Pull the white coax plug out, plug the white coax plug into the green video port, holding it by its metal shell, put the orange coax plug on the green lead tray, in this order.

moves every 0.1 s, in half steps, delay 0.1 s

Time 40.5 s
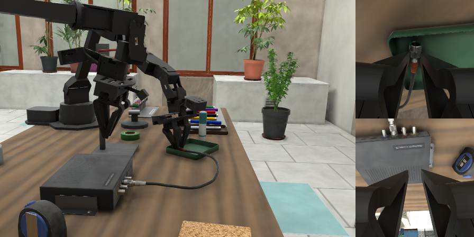C513 R467543405474596508490505401017 L505576484515598485569501572014

L504466499494500497500
L500438500495500495500
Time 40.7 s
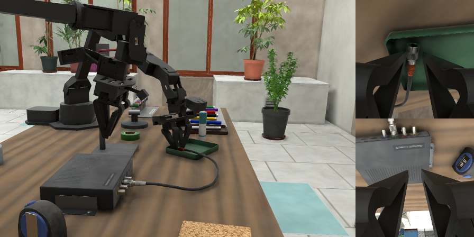C513 R467543405474596508490505401017 L505576484514598484569502572021

L493402505
L489368508
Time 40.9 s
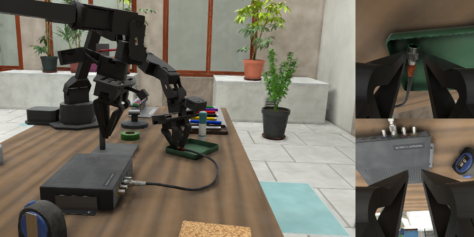C513 R467543405474596508490505401017 L504575484514598484569502572021

L491352509493498491500
L493356507491498491500
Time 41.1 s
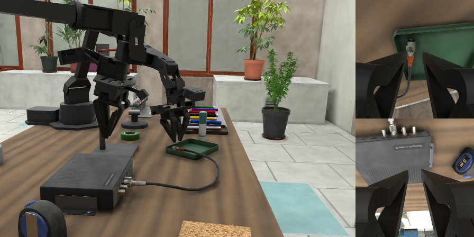C513 R467543405474596508490505401017 L503567485514598484569502572021

L498376502
L500398498491500491500
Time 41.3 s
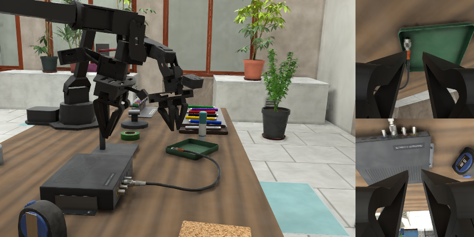C513 R467543405474596508490505401017 L501559487514598484569502572021

L505424497
hold
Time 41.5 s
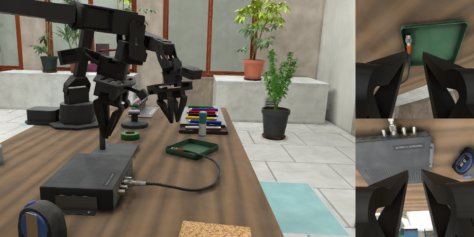C513 R467543405474596508490505401017 L501555487514598483569502572021

hold
L509454493
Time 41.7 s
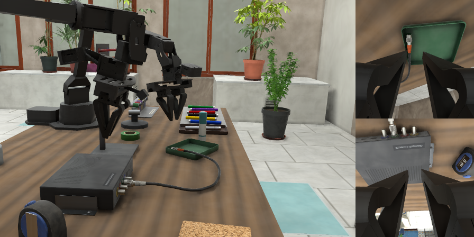C513 R467543405474596508490505401017 L500554487514598484569502572021

hold
hold
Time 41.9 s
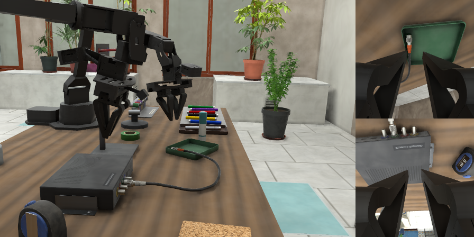C513 R467543405475596508490505401017 L500554487514598484569502572021

hold
hold
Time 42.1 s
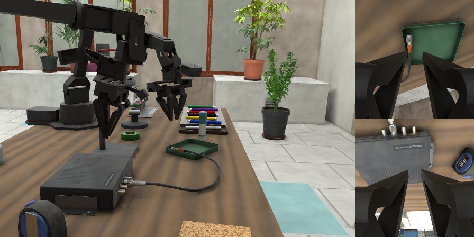C513 R467543405475596508490505401017 L500554487514598484569502572021

hold
hold
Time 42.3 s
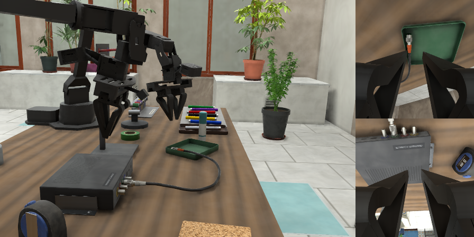C513 R467543405475596508490505401017 L500554487514598484569502572021

hold
hold
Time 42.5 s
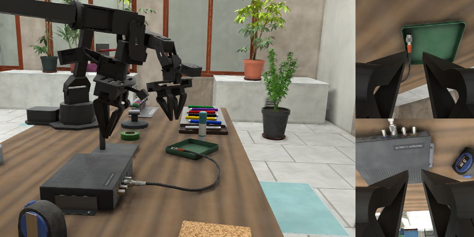C513 R467543405475596508490505401017 L500554487514598484569502572021

done
